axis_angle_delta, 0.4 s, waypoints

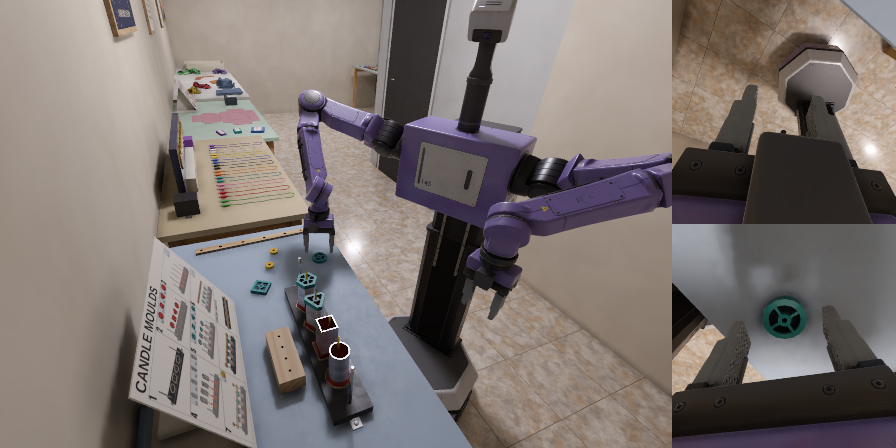R 359 -297 58, 0 1 -100, 68 -73 0, 73. L 399 239 187, 0 0 -100, -10 -99 0, 51. Base. Camera 1024 341 718, -65 -55 -52, -66 75 3

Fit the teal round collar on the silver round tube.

right position: -1.0 -0.6 -1.5; rotation: -0.58 0.43 0.69 0.7; gripper: 7.4
left position: 0.0 0.0 0.0
base: 0.0 0.0 0.0
